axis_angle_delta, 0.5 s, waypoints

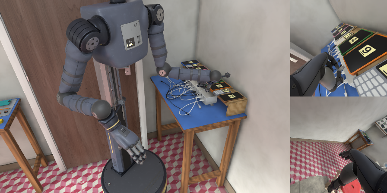R 340 -300 209, 0 0 -100, 99 17 0, 96, tips 15 -12 123, 21 106 124, 4 106 125, -13 107 122, -28 104 102. L 314 479 104, -9 12 -99, 79 -60 -15, 0, tips 18 -36 106, 18 -57 109, 6 -45 63, -10 -43 56, -22 -42 51. Base. Camera 752 -672 830, -55 64 -54, 78 62 -5

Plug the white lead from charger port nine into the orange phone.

right position: 0.0 0.0 0.0; thumb: 0.0 0.0 0.0; index: 0.0 0.0 0.0; middle: 0.0 0.0 0.0; ring: 0.0 0.0 0.0; little: 0.0 0.0 0.0
left position: 0.7 0.9 0.0; rotation: 0.73 0.34 0.59 1.7; gripper: 0.0; thumb: 0.1 -1.5 -0.8; index: 0.4 1.7 -1.2; middle: 0.0 0.0 0.0; ring: 0.0 0.0 0.0; little: 0.1 0.0 0.0
